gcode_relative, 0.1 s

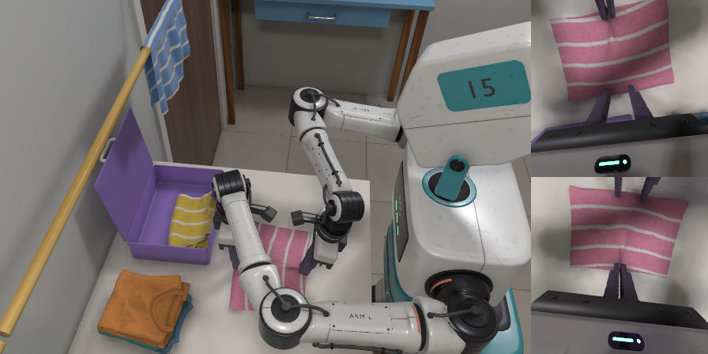R 328 15 15, 27 0 -96, -2 -100 0, 4. L 489 11 27, -4 0 -100, 3 100 0, 42. Base. Camera 337 663 1054, 9 -66 -74, -99 -13 0

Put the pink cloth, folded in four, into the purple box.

T1 G91 G1 X0.0 Y0.0 Z0.0 A0.0 B0.0 C0.0 S6.2
T2 G91 G1 X-0.4 Y-0.1 Z-2.3 A0.0 B0.0 C0.0 S43.7
